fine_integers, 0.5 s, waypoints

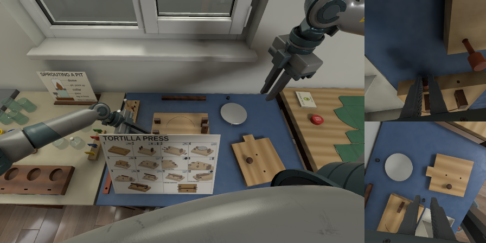R 405 -387 348, 0 0 -100, -100 -1 0, 23. L 533 63 21, -17 -62 -77, 96 -27 0, 13. Base. Head -14 57. Camera 123 -18 740, 52 -13 -84, -25 -97 0
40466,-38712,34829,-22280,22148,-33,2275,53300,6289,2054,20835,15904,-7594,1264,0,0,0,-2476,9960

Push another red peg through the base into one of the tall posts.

40419,-38732,34857,-22312,22125,-15,2275,53200,6285,2060,20827,15882,-7611,2264,5,-24,8,-2472,9960
